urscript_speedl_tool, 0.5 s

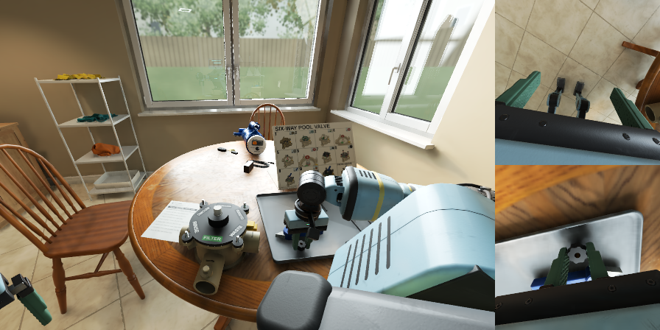R 165 483 412, 0 100 0, -99 0 -12, 28. L -350 341 108, 0 100 0, 56 0 83, 110. Base. Head -56 27. Camera 1269, 0 45 89, 100 0 0

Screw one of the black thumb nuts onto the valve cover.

speedl(in_tool([-0.046, 0.081, -0.147, 0.01, -0.01, -0.18]), a=5) # right
rq_move(255) # right
speedl(in_tool([0.000, 0.000, 0.000, 0.00, 0.00, 0.00]), a=5) # left
rq_move(0) # left
set_base([0.000, 0.000, 0.000])
set_head([0.00, 0.00])
